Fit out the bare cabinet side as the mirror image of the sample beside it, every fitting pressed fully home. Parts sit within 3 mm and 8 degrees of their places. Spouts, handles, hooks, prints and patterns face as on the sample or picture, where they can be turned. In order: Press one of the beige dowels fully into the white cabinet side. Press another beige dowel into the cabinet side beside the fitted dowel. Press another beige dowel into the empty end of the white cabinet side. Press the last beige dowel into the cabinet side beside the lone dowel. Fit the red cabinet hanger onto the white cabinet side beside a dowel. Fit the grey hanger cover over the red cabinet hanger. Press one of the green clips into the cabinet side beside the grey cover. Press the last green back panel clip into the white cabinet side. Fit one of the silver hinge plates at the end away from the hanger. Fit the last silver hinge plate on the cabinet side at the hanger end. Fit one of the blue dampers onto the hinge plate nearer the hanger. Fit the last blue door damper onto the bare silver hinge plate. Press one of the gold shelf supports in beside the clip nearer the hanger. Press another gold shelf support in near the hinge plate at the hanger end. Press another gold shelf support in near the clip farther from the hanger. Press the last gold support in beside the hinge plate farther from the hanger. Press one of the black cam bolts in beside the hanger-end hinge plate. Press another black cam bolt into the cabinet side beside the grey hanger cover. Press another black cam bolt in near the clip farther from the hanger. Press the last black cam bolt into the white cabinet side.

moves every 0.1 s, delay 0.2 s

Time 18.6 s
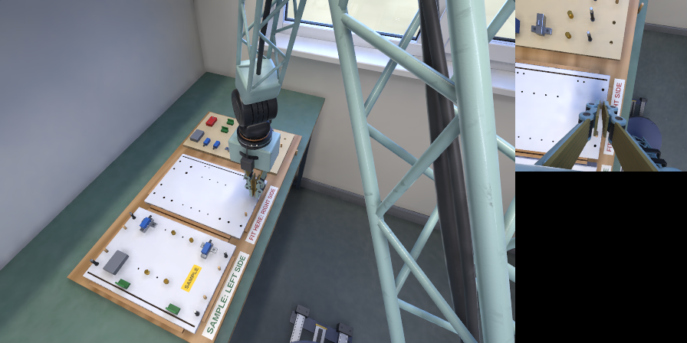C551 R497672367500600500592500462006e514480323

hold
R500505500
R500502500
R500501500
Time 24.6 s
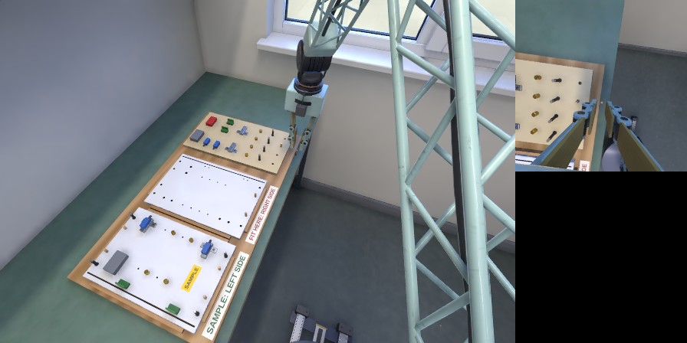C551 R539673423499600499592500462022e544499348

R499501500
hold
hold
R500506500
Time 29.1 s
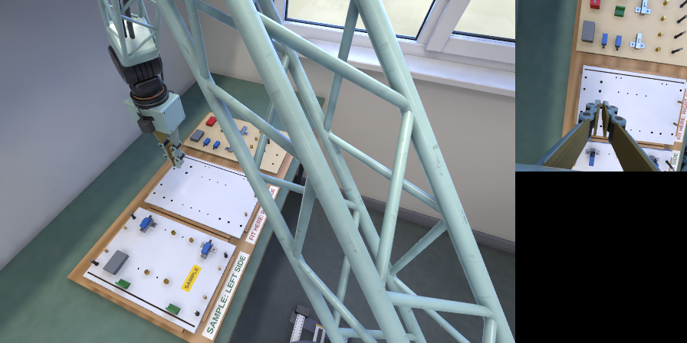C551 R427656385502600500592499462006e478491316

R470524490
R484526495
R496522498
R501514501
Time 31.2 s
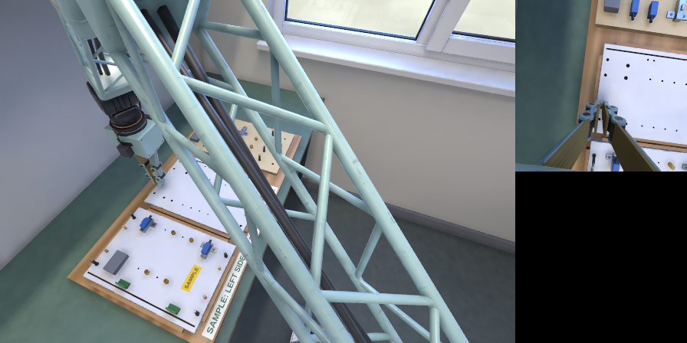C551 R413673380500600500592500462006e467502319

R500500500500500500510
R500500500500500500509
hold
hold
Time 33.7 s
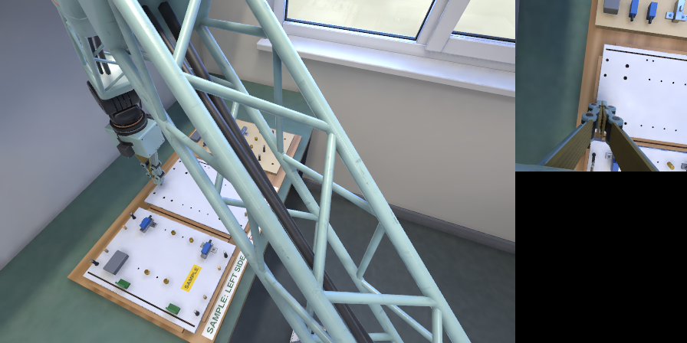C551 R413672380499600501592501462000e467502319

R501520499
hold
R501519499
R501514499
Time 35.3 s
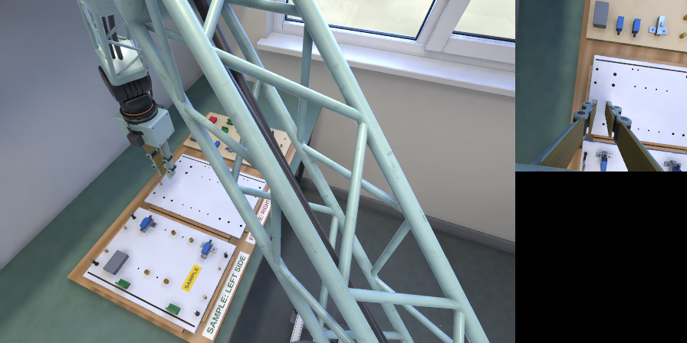C551 R426664386499600500593501462022e477495320

R549499522
R550500522
R550501522
R550500522
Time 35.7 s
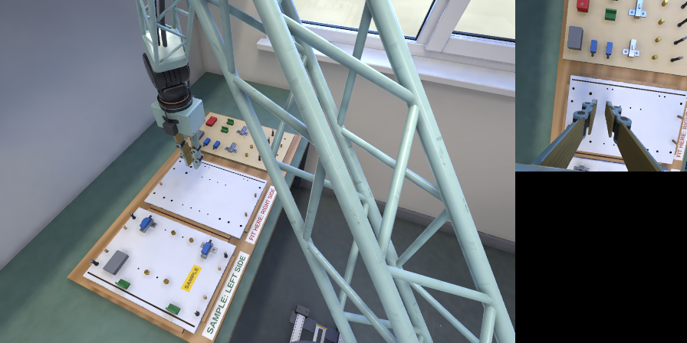C551 R445664394498600500593502462022e487493324

R549500521
R549500522
R549501522
R549500521
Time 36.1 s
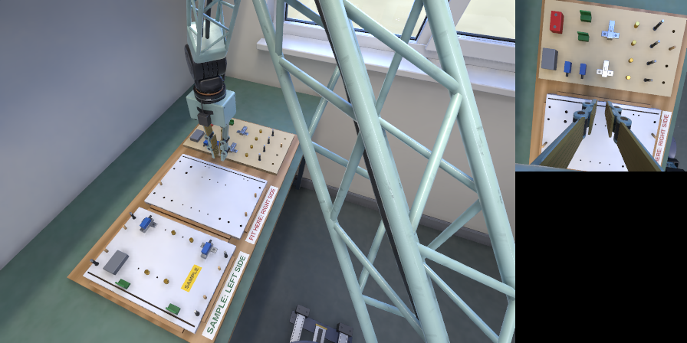C551 R470664405498600500593501462022e504492332

R549500521
R550500522
R550501522
R550501522
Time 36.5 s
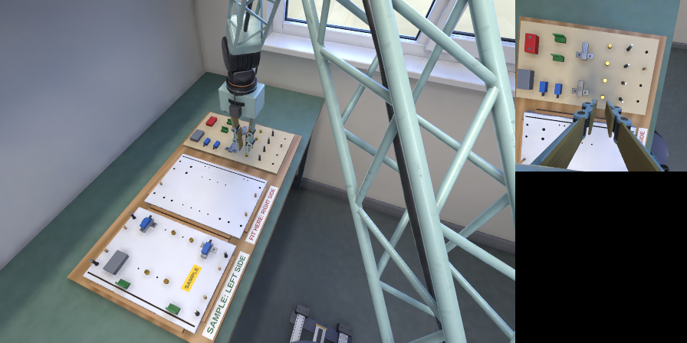C551 R492664414498600500593501462022e517493337

R549502522
R546504521
R541506519
R530510513
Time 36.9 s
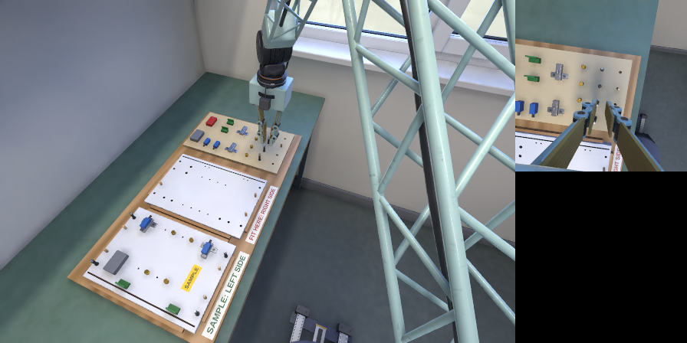C551 R514665424498600500593501462022e530496343

R519512508
R508510504
R502505501
R499502500
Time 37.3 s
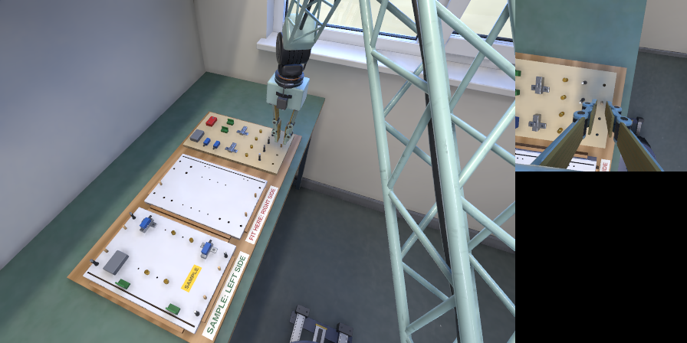C551 R524669428499600500592501462022e535499347

hold
hold
R500506500
R500512500
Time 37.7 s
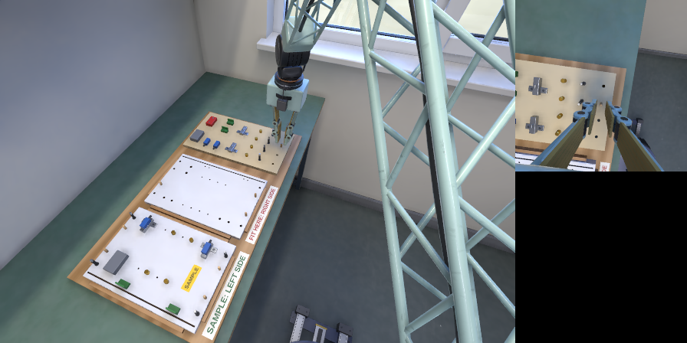C551 R524670428500600500593500462022e535499347

R499514500
R499510499
hold
hold
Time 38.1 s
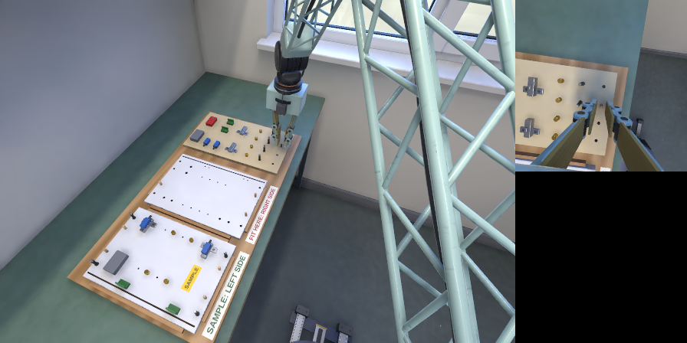C551 R523675428500600500593500462022e535502349

hold
hold
R500500500500500500478
hold
hold
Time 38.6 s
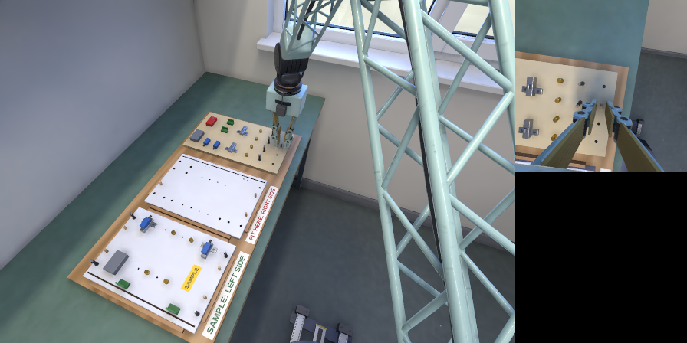C551 R523675428500600500593500462022e535502349

hold
hold
hold
R500499500
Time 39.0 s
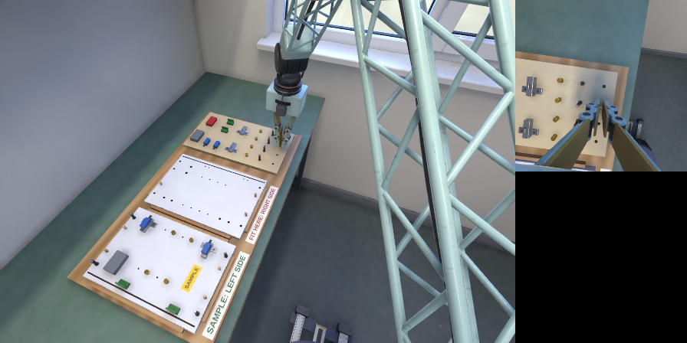C551 R523675428500600500593500462006e535502349

R500493500
R499485500
R491474498
R481469494
R467474490
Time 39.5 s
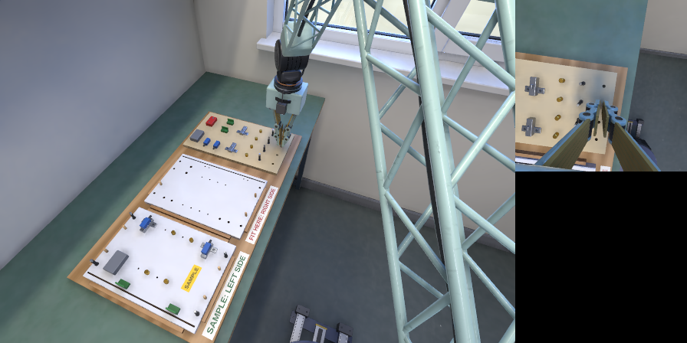C551 R523670428499600501592501462006e534498346

R456485487
R450494486
R450497485
R450500486
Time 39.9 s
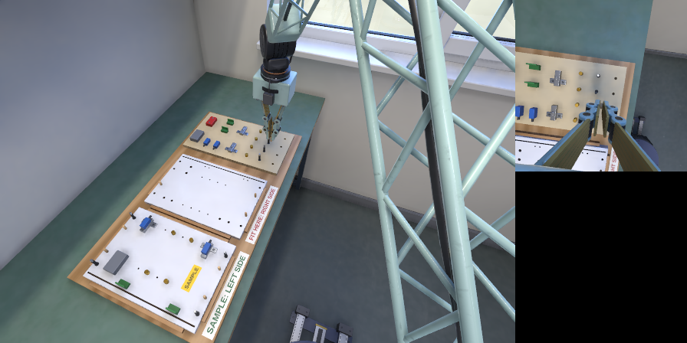C551 R510661424500600501592500462006e527493341

R450501485
R451501485
R451500486
R450500486
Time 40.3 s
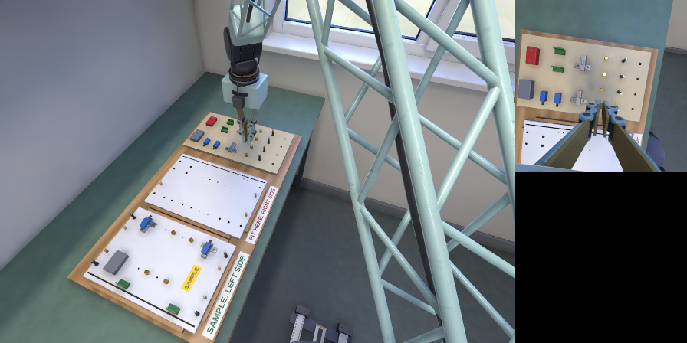C551 R485660417501600501592499462006e511493336

R450500486
R450500485
R450500485
R450500486
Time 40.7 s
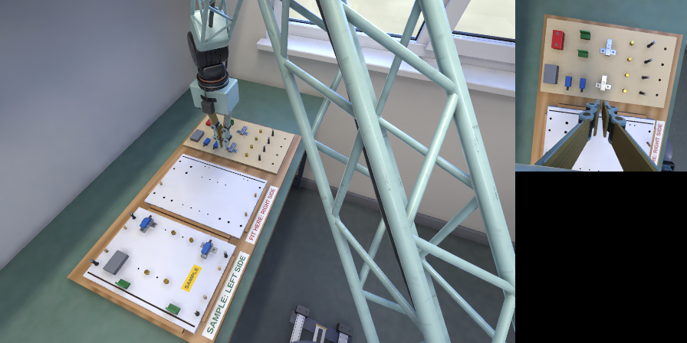C551 R463660411501600500592499462006e498495332

R451501486
R451502485
R451504486
R455508487
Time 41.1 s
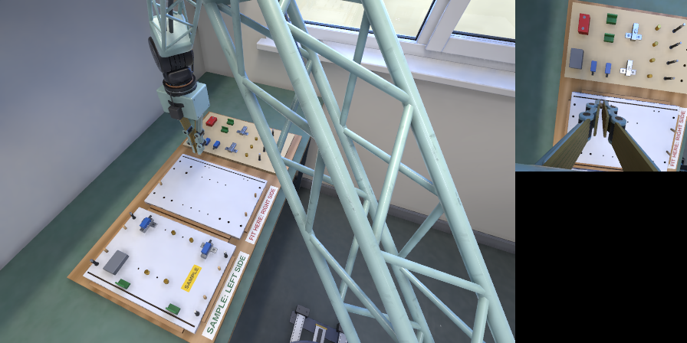C551 R443660405501600500592499462006e488497329

R462513489
R476517493
R489518497
R497513499
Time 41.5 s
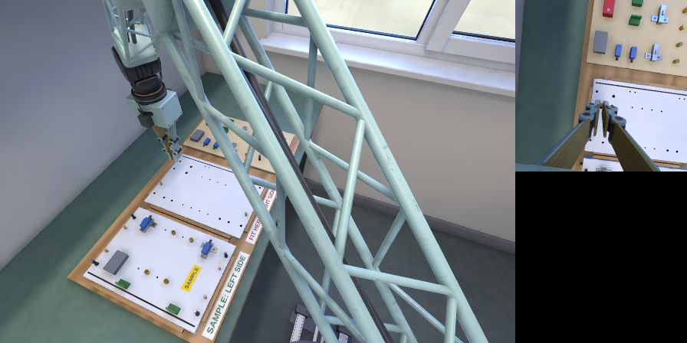C551 R422664399501600500592499462006e474504326

R500506500
R501501500
hold
hold
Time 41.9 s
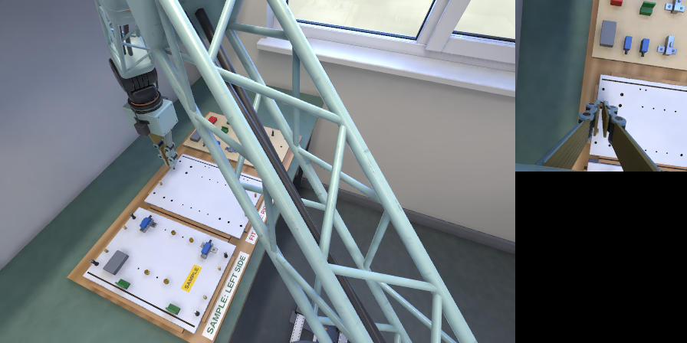C551 R421669398500600500593500462006e474506327

hold
R500503500
R500506500
R500508500
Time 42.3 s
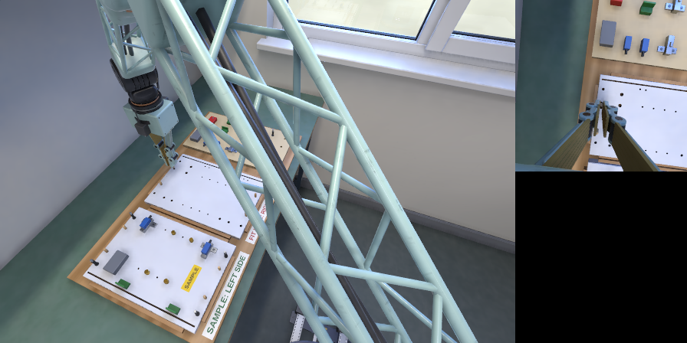C551 R421669398500600500593500462006e473506328

R500507500
R500508500
R500509500
R500511500
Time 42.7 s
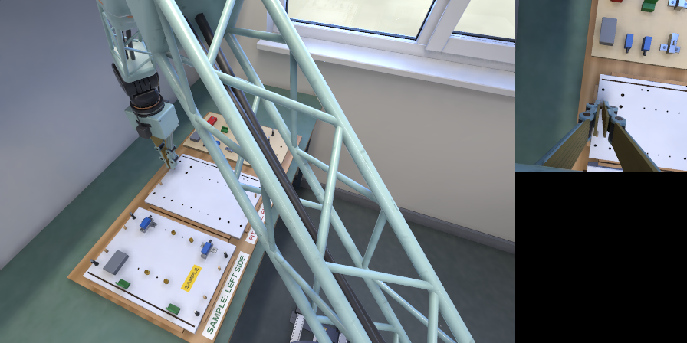C551 R420672399500600500593500462006e473508328

R501509500
R501505500
R501501500
hold
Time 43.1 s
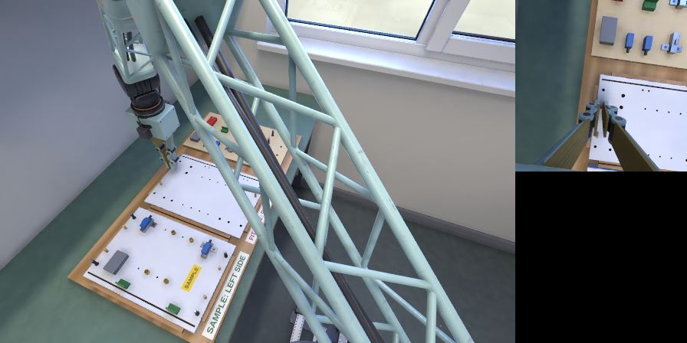C551 R420673399499600500593501462006e473508329

hold
R500500500500500499510
hold
R501500500500500500500
hold
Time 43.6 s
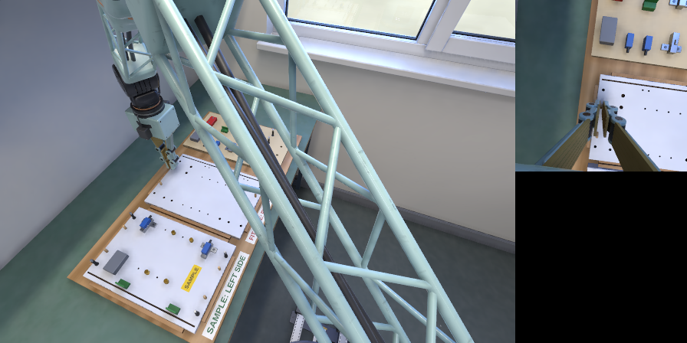C551 R421673399500600500593500462006e473508328

R500500500
hold
R500498500
R500494500
R500491500
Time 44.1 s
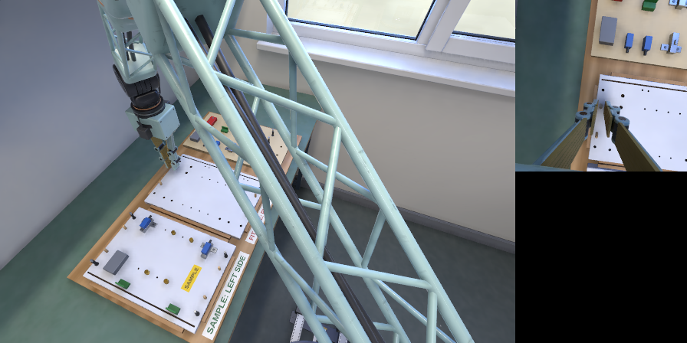C551 R421673399500600500593500462016e473508328

R500491500
R500494500
R500497500
hold
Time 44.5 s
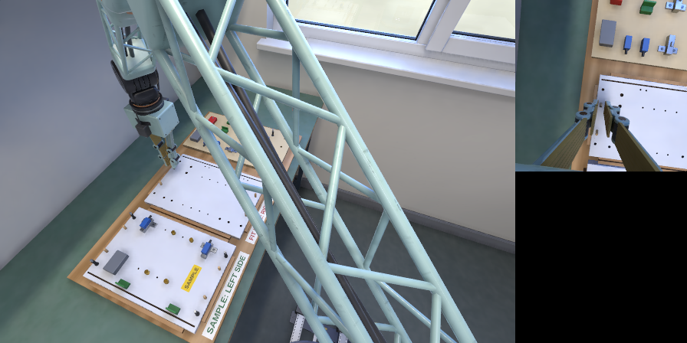C551 R421669399500600500593500462016e474506327

hold
R500500500500500500484
hold
hold
hold
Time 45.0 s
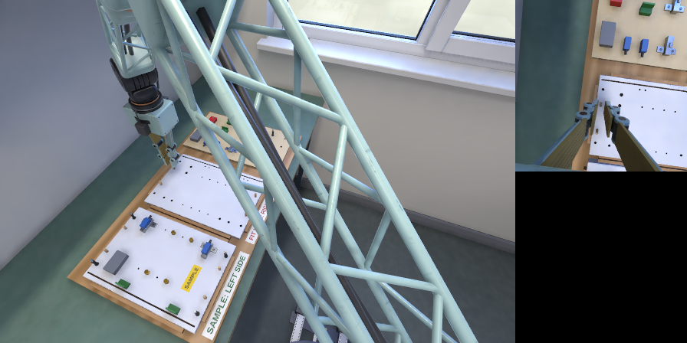C551 R421669399500600500593500462011e474506327

hold
hold
R500502500
R500506500
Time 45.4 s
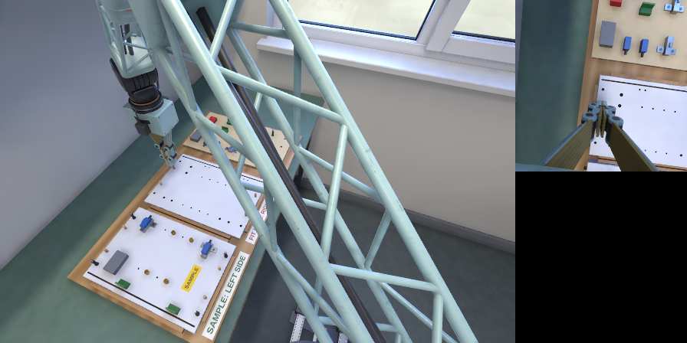C551 R421669399500600500593500462000e474506327

R500510500
R500512500
R500513499
R501517499
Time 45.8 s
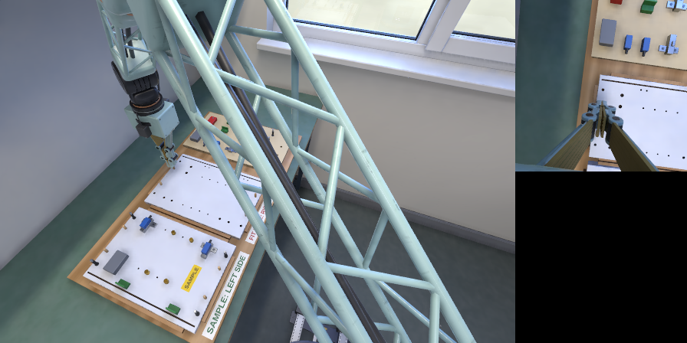C551 R421671399500600500593500462000e473507328

R501519499
R501519499
R501519498
R501521499
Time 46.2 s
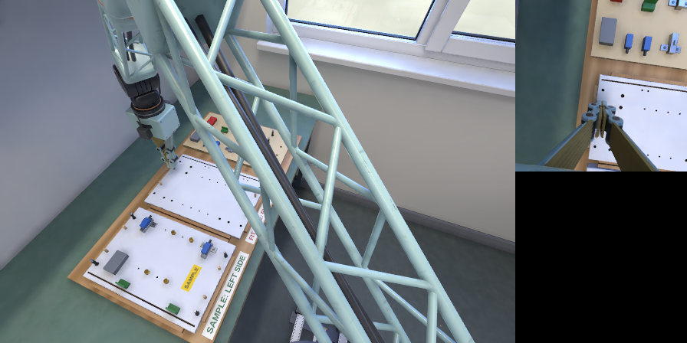C551 R421672399500600501593501462000e472508329

hold
R501520499
R500515499
R500507499
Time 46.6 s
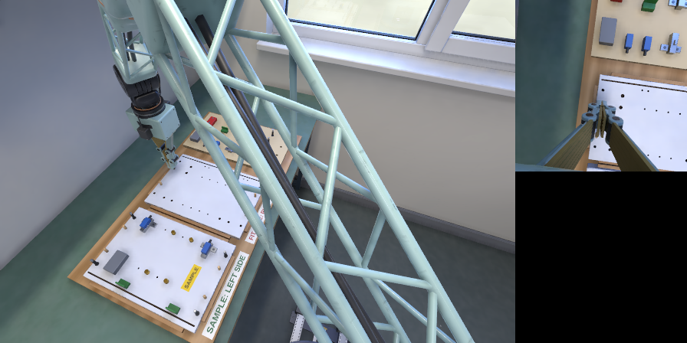C551 R421672399499600501593501462000e472508329

R500503500
hold
R500503500
hold
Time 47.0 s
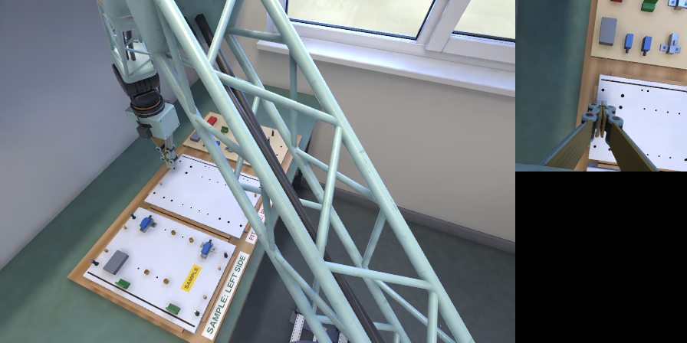C551 R421672399500600500593500462000e473508328

hold
R500495501499500500540
R502487504
R508482519500500500500
R514483535
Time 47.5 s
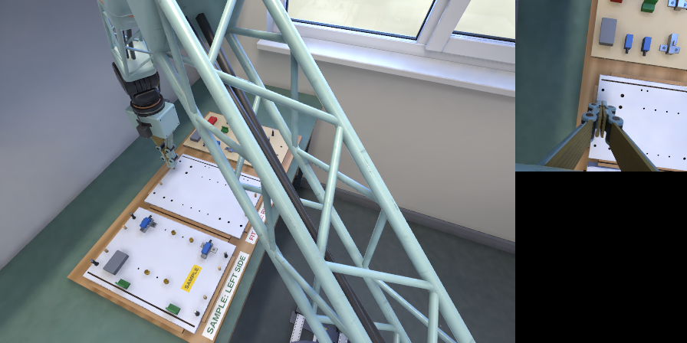C551 R421670399500600500593500462004e474507328

R519489546
R520494549
R521499551
R521501552
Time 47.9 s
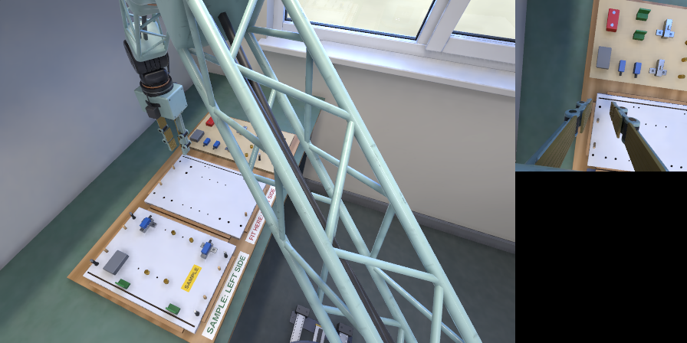C551 R428664417500600499593500462046e480511336

R521501552
R521502551
R521502551
R521503551
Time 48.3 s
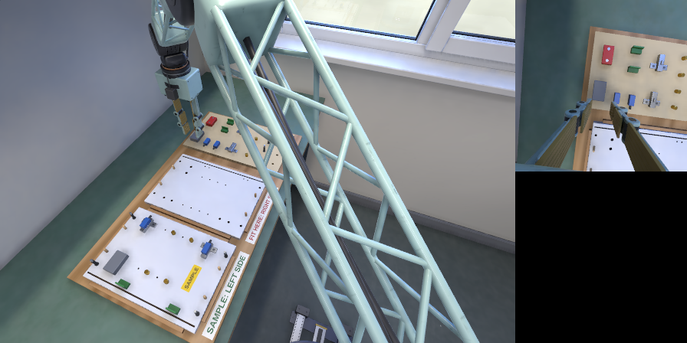C551 R438664440500600498593499462046e486524348

R520505549
R517508544
R513511532
R508514520
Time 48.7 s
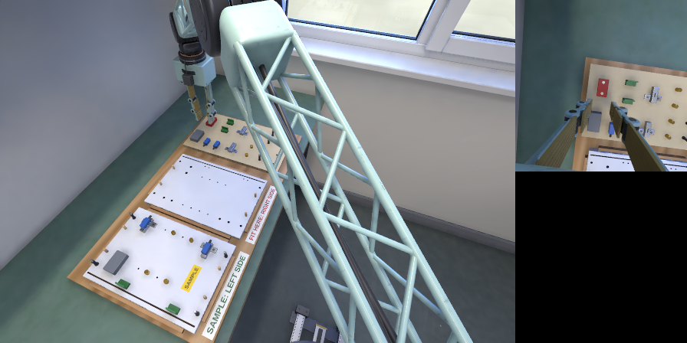C551 R446665460500600498593499462046e491541360

R503511510
R501507504
hold
hold
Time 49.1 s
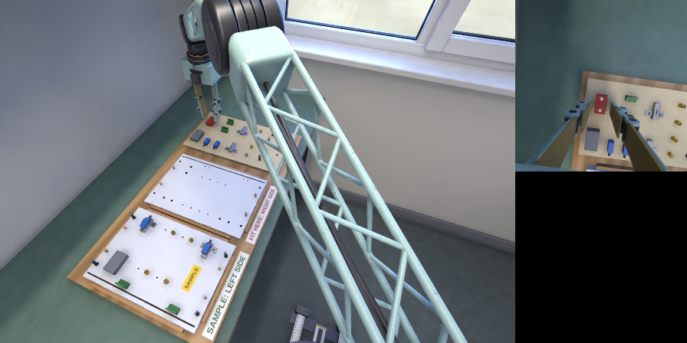C551 R449670466500600499593500462046e493548363

hold
hold
R499506500
R499512500
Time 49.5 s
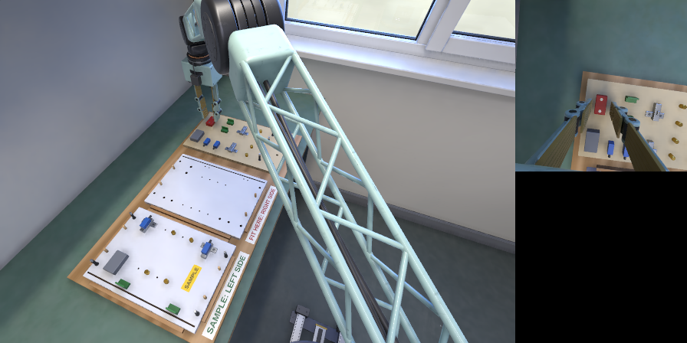C551 R449670466500600500593500462046e492547363

R499514500
R500510500
hold
hold
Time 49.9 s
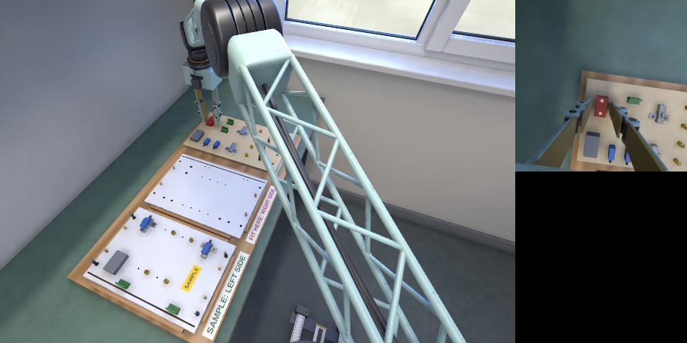C551 R448675466500600500593500462046e492550364

hold
hold
R500501500500500500460
R500501500500500500460
R500500500500500500460
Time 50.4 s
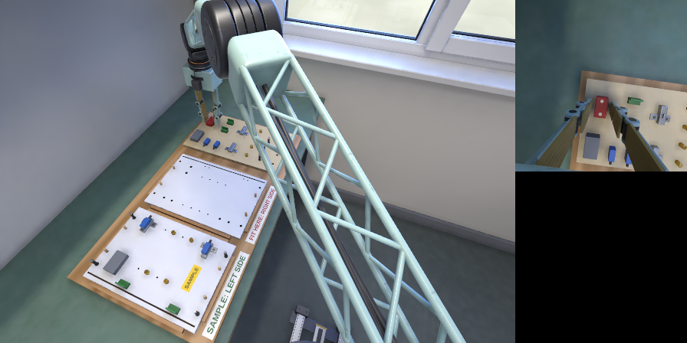C551 R448675466500600500593500462046e492550364

R500500500500500500467
hold
R500500500
R500498500
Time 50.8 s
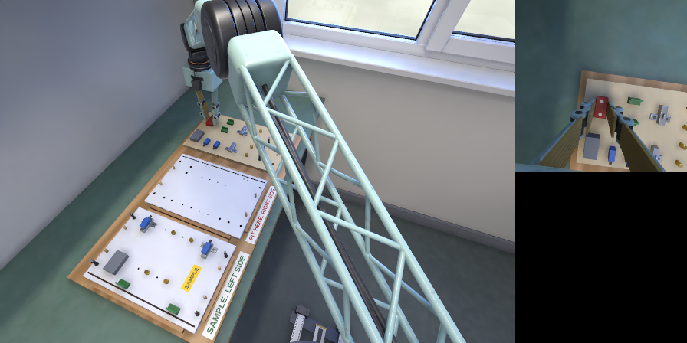C551 R448675466500600500593500462029e492550364

R500492500
R500485497
R497478484
R494475469
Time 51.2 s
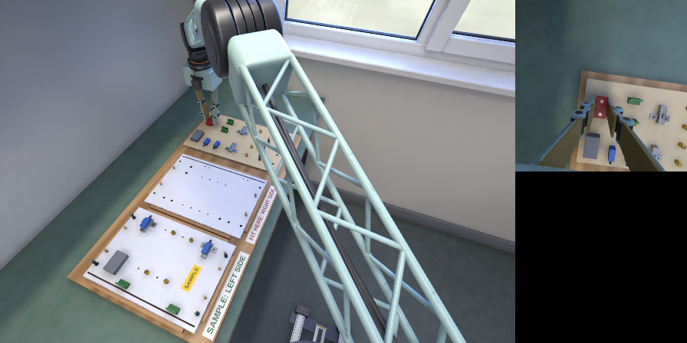C551 R449673465500600500593500462028e492547363

R491480457
R490489450
R489497447
R490499446
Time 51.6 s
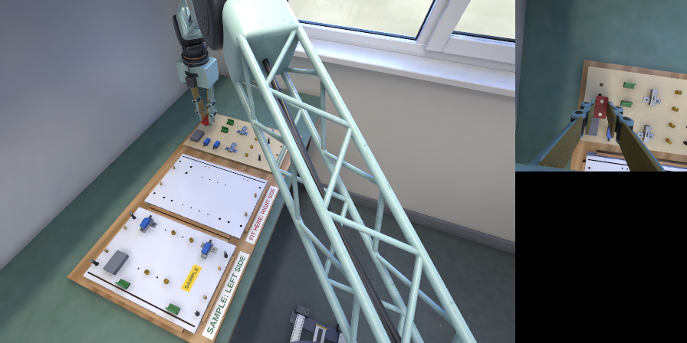C551 R446665454499600502592501462028e491531355

R489499447
R489500447
R489500447
R490501448
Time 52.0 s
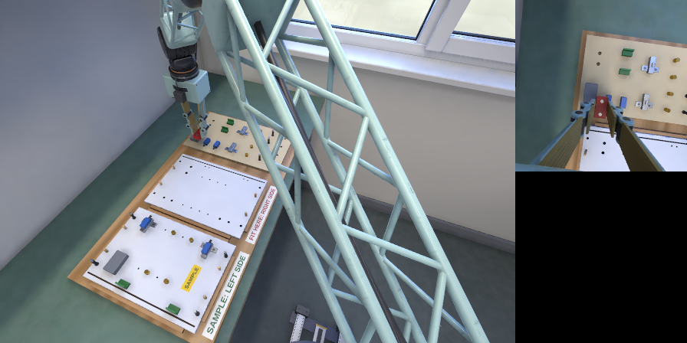C551 R441664430499600502592501462028e488513342

R490503450
R491506456
R493511468
R496513480
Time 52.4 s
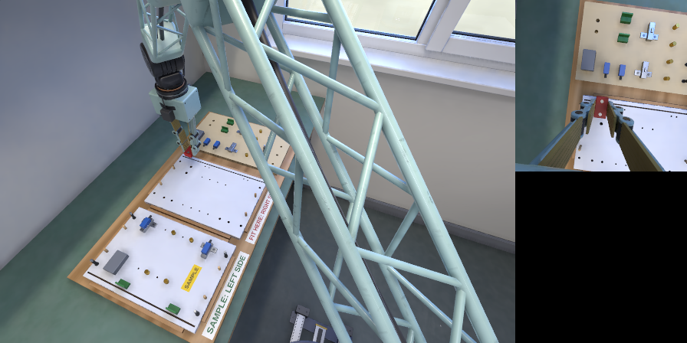C551 R436665405500600502593501462028e483500329

R498511491
R499505498
R500502501
hold
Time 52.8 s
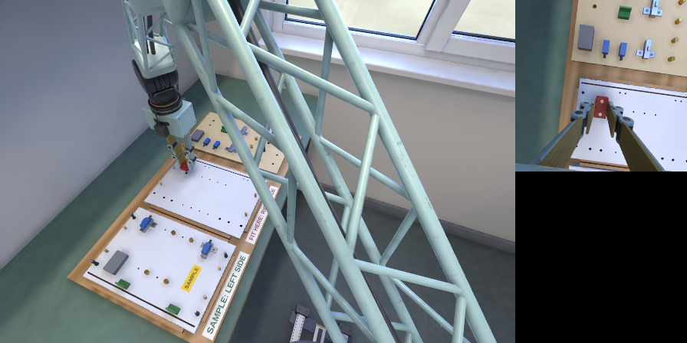C551 R435669397500600500593500462028e481501328

R500500500
hold
hold
R500503500
